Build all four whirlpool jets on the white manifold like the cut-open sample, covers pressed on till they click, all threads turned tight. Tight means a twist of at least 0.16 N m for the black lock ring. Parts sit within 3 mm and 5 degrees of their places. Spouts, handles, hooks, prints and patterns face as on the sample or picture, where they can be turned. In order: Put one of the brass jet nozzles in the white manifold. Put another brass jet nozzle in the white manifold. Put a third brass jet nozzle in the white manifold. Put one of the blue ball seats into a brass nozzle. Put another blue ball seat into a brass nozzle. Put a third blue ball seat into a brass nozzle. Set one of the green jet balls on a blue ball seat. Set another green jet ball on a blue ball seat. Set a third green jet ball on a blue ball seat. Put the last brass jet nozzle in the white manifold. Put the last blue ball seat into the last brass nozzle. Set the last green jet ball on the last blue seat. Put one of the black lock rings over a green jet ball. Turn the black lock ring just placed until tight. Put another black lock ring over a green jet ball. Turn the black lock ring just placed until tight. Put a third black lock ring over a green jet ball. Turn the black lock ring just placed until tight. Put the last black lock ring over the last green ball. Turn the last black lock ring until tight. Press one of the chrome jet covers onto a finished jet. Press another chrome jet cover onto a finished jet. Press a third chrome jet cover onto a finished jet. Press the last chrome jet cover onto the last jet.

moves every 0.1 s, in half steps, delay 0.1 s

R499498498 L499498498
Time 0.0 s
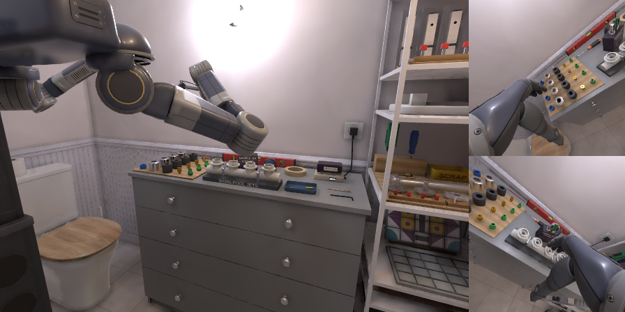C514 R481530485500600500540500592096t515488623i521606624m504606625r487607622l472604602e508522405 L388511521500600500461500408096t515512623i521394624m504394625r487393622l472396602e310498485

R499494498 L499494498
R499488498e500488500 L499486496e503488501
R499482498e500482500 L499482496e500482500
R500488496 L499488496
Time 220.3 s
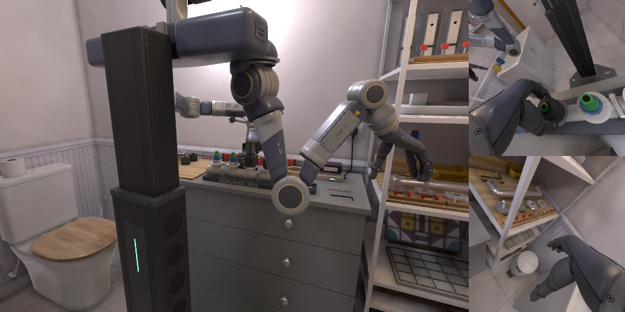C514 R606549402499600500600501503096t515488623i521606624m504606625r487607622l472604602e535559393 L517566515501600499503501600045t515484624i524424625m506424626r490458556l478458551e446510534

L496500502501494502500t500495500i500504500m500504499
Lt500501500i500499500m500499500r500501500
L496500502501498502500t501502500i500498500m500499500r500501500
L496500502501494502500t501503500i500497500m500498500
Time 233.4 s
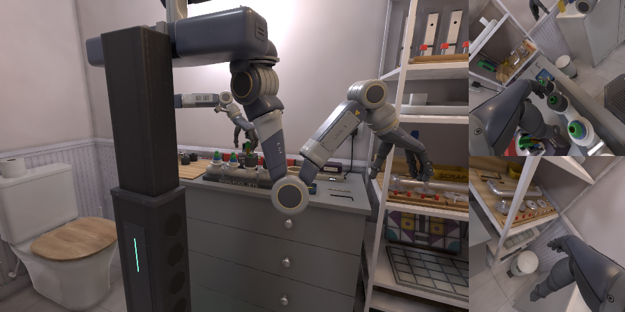C514 R606549402499600500600501503096t515488623i521606624m504606625r487607622l472604602e535558393 L506551524500600500413500549069t515495624i524411626m506411625r490460565l478460557e405502539

L413500567500468500500r500500501e408500473
L415508568500468500500e417502468
L417512567500466500500l500501501e426506464
L417514567500466500500e431506461
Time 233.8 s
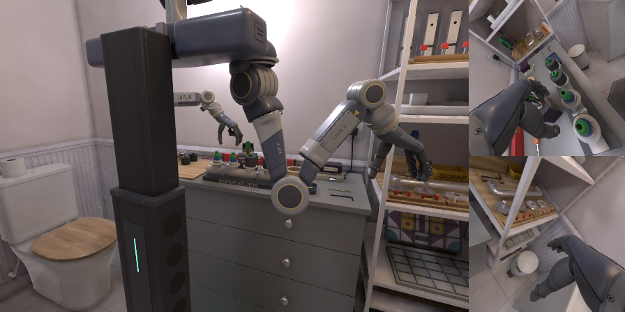C514 R606549402500600500600500503096t515488623i521606624m504606625r487607622l472604602e535559393 L490551538501600500404500528069t515495624i524411626m506411625r490460566l479460558e390502534

L416518565500466500500e436508458
L416520565501466502500e446506460
L417522567501468502500e454506463
L419524566500468500500e459508463
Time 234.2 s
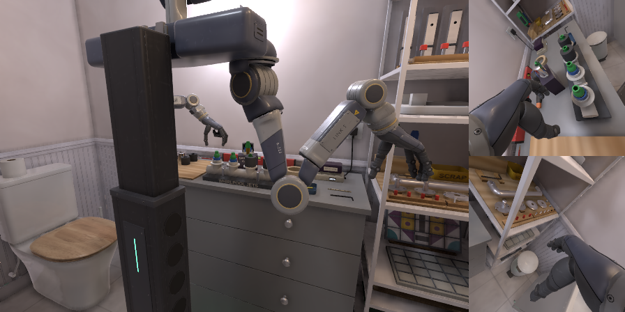C514 R606549402500600500600500503096t515488623i521606624m504606625r487607622l472604602e535559393 L469556554500600500400500499069t515495624i524411626m506411625r490460566l478461559e372504522

L418526564500466500500e467512465
L419526566500466500500e473512469
L421528565500466500500e477512472
L420530563501466502500e485512479
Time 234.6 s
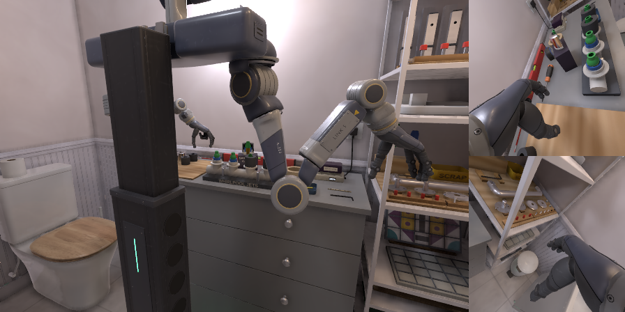C514 R606549402500600500600500503096t515488623i521606624m504606625r487607622l472604602e535559393 L451562570501600500404501473069t515495624i524411626m506411625r490460566l478461559e365507515

L420534563501466502500e488512481
L422536562501468502500e493514486
L430536556500468500500e498516492
L439534549500468500500e499512494
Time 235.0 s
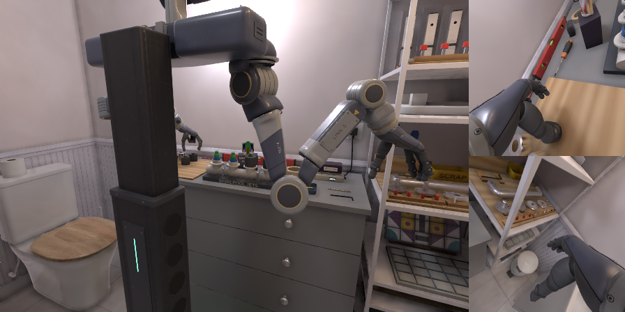C514 R606549402500600500600500503096t515488623i521606624m504606625r487607622l472604602e535559393 L434570584500600499414500449069t515495624i524411626m506411625r490460566l478461559e364510512

L456528533503472501500
L477522516503478501500
L491510505500488500500
hold
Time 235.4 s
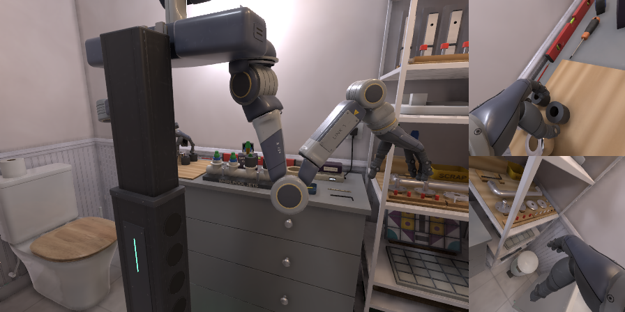C514 R606548402500600500600500503096t515488623i521606624m504606625r487607622l472604602e535559393 L426576590500600500425500434069t515495624i524411626m506411625r490460566l478461559e364512511

L500498500
hold
L501500497t500494501i500503500m500504501
L502512495i500504500m500505501
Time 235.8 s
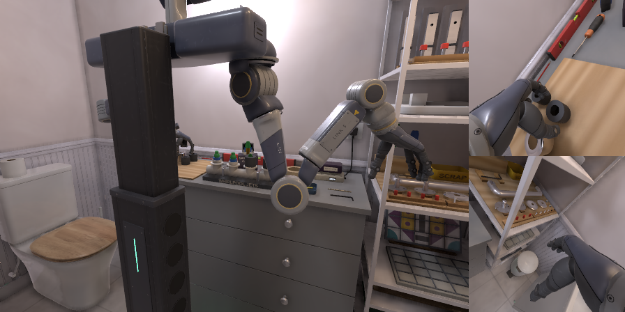C514 R606549402500600500600500503096t515488623i521606624m504606625r487607622l472604602e535559393 L425576591500600500425500433069t515495624i524412626m506411625r490460566l478461559e364512511

L502524495t500495500i500504500m500505500
L501528497t500497500i500504500m500505500
L501526497t500497500i500504500m500505500
L499520498t500497500i500505500m500505500
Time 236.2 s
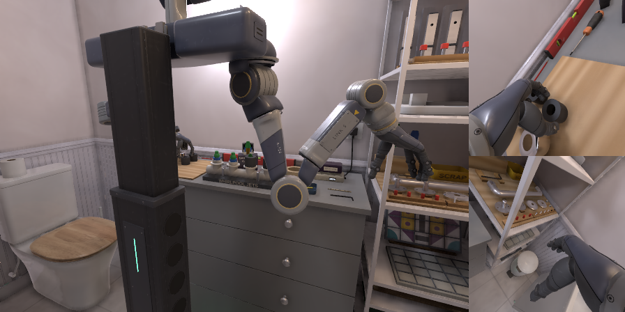C514 R606549402500600500600500503096t515488623i521606624m504606625r487607622l472604602e535559393 L426582590500600500425500434056t515489625i524417626m506418625r490460566l478461559e365515510

L499514498t500497500i500505500m500505500
Lt500497500i500505500m500505500
L501500497t500496500i500505500m500505500
Lt500501500i500505500m501500500
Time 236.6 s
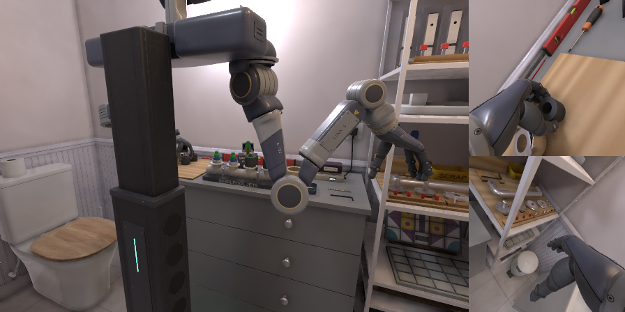C514 R606549402500600500600500503096t515488623i521606624m504606625r487607622l472604602e535559393 L426584590500600500425500434048t515486625i524423626m506423626r490460566l478461559e365517510

Lt500498500i500501500m500501500
Lt500492499i500502499m500504499r500500498l501500499
L499496498501498502500t501485498i499505499m500507498r500500497l501500497
L502486495501496502500t501484498i499507499m500507498e494482501
